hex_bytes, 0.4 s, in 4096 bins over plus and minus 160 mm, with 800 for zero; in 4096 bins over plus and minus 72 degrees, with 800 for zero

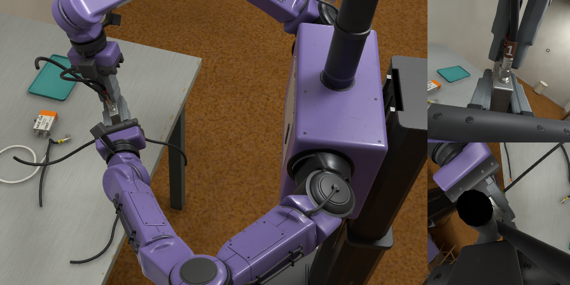R -188 895 847, 19 98 -11, -95 21 23, 15. L -180 940 855, -21 0 98, 94 -27 20, 24. Camera 2049, 3 78 63, 100 -4 0

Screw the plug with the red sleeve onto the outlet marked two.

8068197F88E28063F7D57800800800800800800FEE
